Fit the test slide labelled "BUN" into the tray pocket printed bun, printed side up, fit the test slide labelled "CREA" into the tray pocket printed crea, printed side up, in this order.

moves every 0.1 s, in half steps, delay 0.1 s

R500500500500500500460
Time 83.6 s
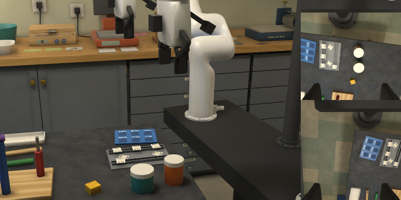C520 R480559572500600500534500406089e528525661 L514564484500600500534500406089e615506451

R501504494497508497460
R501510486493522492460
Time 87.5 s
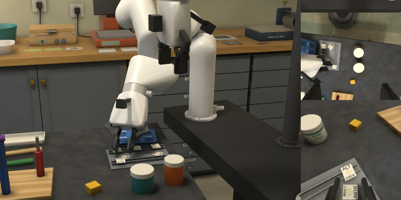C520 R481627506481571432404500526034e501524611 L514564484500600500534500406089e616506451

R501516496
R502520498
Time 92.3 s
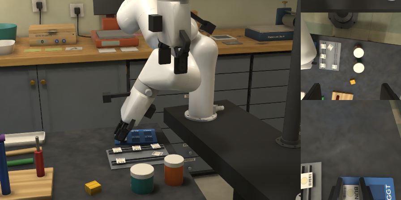C520 R477629534452588500488493599027e501530590 L514564484500600500534500406089e616506451

R498502500488502499500e489500520
Re486506519
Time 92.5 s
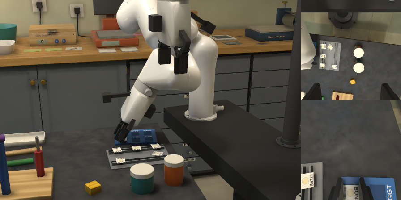C520 R477630534452588497489497599027e501529592 L514564484500600500534500406089e616506451

R498502500
hold
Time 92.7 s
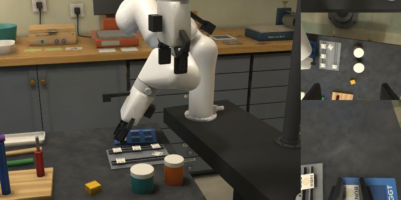C520 R477630534452588496489499599027e500530593 L514564484500600500534500406089e616506451

hold
hold
R500502502500500500510
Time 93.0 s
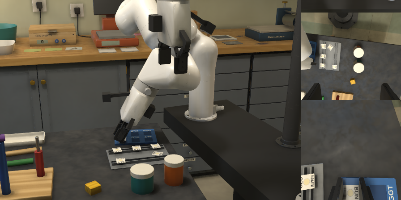C520 R477630534452588496489499599027e500530593 L514564484500600500534500406089e616506451

R500502502500500500509
hold
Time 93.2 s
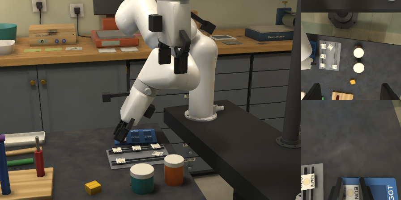C520 R477630534452588496489499599035e499530593 L514564484500600500534500406089e616506451

hold
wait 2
R503492497
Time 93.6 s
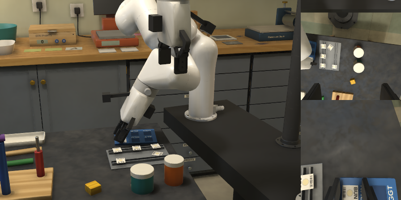C520 R477630534452588496489499599036e499530593 L514564484500600500534500406089e615506451

R505484495500498500500
R513478486497484503500
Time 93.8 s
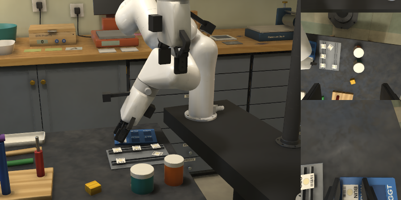C520 R478628533452588496489499599036e500530593 L514564484500600500534500406089e615506451

R522480482495470505500
R536482475492462507500
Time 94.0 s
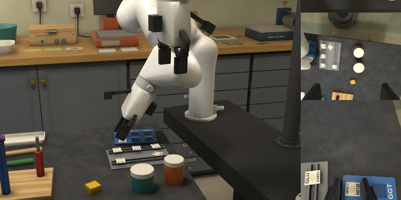C520 R480626532451587490479500598036e502527595 L514564484500600500534500406089e615506451

R539484470492460507500
R544488467492458509500e513484515
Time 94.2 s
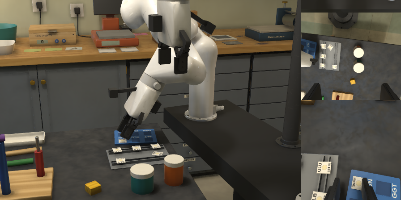C520 R484625529451585481465502594036e504525597 L514564484500600500534500406089e615506451

R544492467492460509500
R546496467492460509500
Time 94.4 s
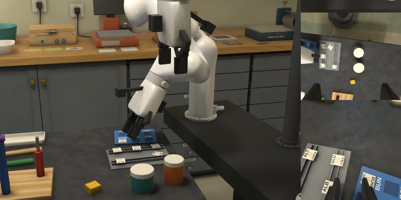C520 R488624525452583471452503588036e505524598 L514564484500600500534500406089e615506451

R544496467492460509500
R546500467492458507500
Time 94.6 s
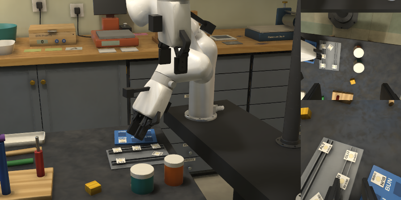C520 R492624522454581463441503580036e506522599 L514564484500600500534500406089e616506451

R546500465492458507500
R544504467492460509500
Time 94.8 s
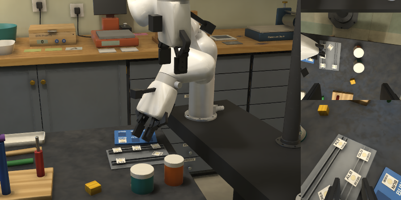C520 R497623518458579455429503571036e506522599 L514564484500600500534500406089e616506451

R541508470490460508500e481514504
R536512475490460506497e471520510
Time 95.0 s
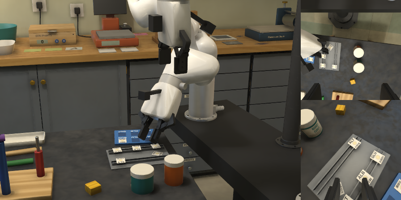C520 R502624515463576447420502560036e505523599 L514564484500600500534500406089e616506451

R527514481492460507500e467524519
R517514487492460509500
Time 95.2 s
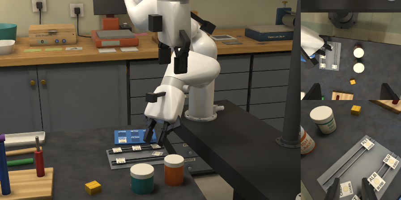C520 R505625513469574441412502548033e502525601 L514564484500600500534500406089e616506451

R510514492492460507500
R503508497493474505500
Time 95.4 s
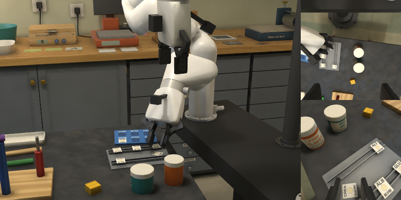C520 R506627512475572435407500536033e499527604 L514564484500600500534500406089e616506451

hold
R500500502498498500500
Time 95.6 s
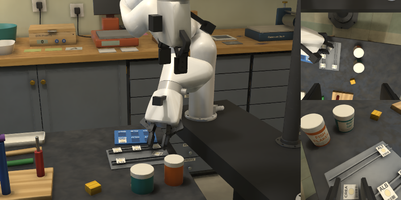C520 R506627512478571433405499531033e498528606 L514564484500600500534500406089e616506451

hold
R500500500
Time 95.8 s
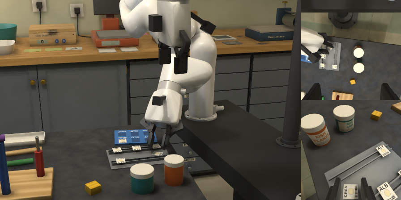C520 R506627512478571433405500531033e498528606 L514564484500600500534500406089e615506451

R498506498
R498514500
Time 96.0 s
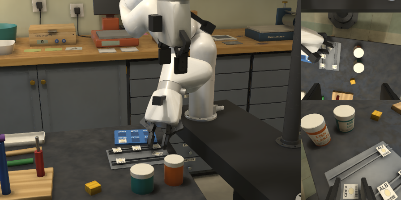C520 R506627512478571433405500531033e497528606 L514564484500600500534500406089e615506451

R498520500
R500518500
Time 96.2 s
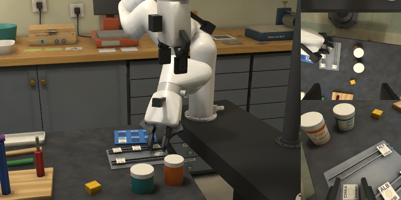C520 R506629512478571433405500531033e496530605 L514564484500600500534500406089e615506451

R500512500
hold
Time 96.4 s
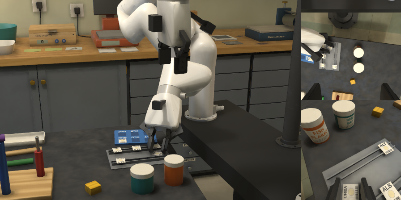C520 R506630512478570432405500531033e495532604 L514564484500600500534500406089e615506451

hold
R500504502502500498490
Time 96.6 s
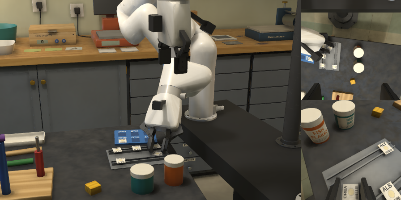C520 R506630512478570432405500531033e495532604 L514564484500600500534500406089e616506451

R500504502502500498490
R500504502500500500493
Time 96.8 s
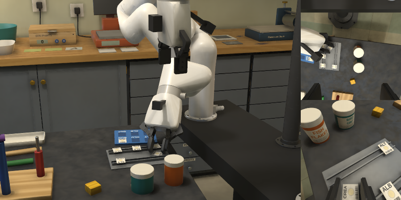C520 R506630512478571433405500531027e495531604 L514564484500600500534500406089e616506451

R502504500500500500493
hold
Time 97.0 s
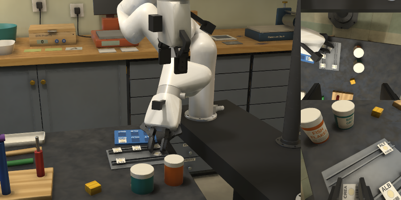C520 R506630512478570432405500531027e495532604 L514564484500600500534500406089e616506451

hold
hold
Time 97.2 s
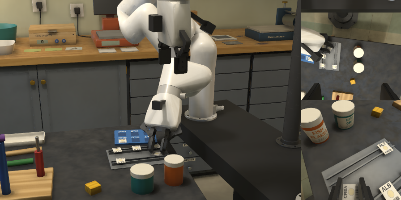C520 R506630512478570433405500531027e495531604 L514564484500600500534500406089e615506451

hold
R502498500
R502490502502502498500
R499480506502516498500
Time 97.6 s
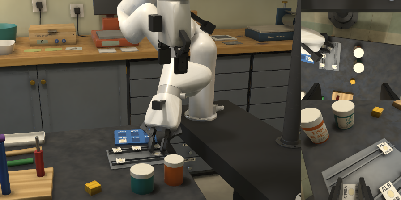C520 R506630512478571433405500531027e496530604 L514564484500600500534500406089e615506451

R495474513505530497500
R493472525507540495500
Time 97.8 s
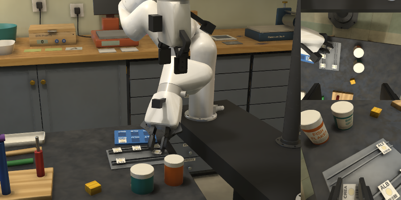C520 R506628513474571435407501537027e499527603 L514564484500600500534500406089e615506451

R489474541510542494500e545462491
R487480550509542496500e536472495
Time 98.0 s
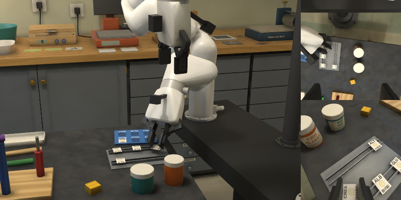C520 R505625516467574441414502550027e503524602 L514564484500600500534500406089e615506451

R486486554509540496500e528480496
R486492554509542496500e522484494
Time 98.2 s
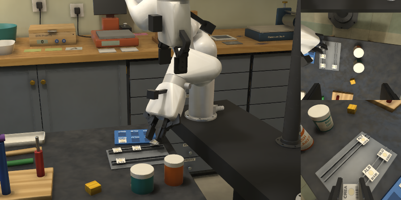C520 R503623521461576448421502562027e506522602 L514564484500600500534500406089e615506451

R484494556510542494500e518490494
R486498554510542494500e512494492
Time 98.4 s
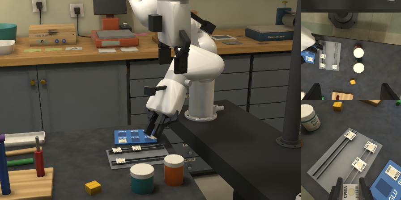C520 R502623527455578456431501572027e507520602 L514564484500600500534500406089e615506451

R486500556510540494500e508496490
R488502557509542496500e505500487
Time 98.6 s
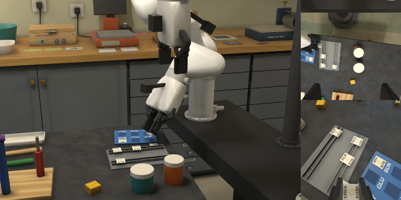C520 R501622532452580465442501581027e508520601 L514564484500600500534500406089e615506451

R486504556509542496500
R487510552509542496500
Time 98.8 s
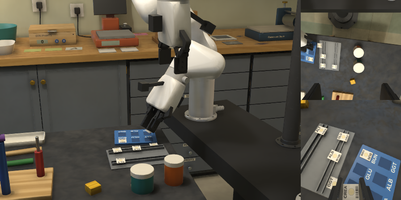C520 R499623538448582474454499589027e508520600 L514564484500600500534500406089e615506451

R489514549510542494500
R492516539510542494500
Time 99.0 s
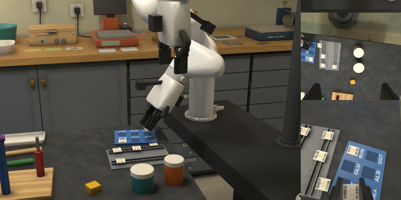C520 R498624543447583484467497594027e508521598 L514564484500600500534500406089e615506451

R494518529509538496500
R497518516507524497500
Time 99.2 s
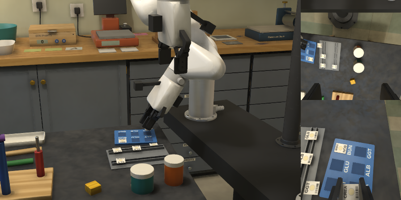C520 R497625547447585494481495598027e507522595 L514564484500600500534500406089e615506451

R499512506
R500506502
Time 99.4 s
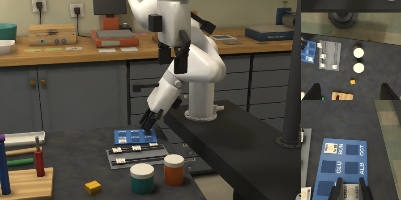C520 R497627548447585499488493599027e507524593 L514564484500600500534500406089e615506451

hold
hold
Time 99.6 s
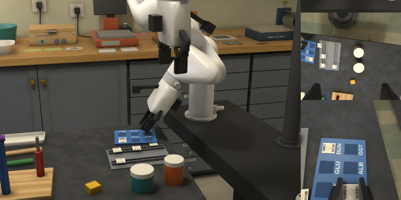C520 R497627548447585500488493599027e507524593 L514564484500600500534500406089e615506451

hold
R498504500503502486500
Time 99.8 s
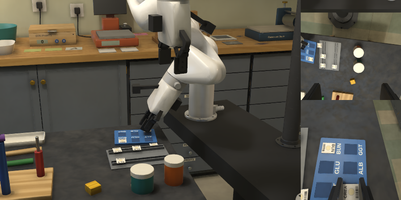C520 R497628548447585499488493599027e507524593 L514564484500600500534500406089e615506451

R496508499504502470500
R492510498506502462500
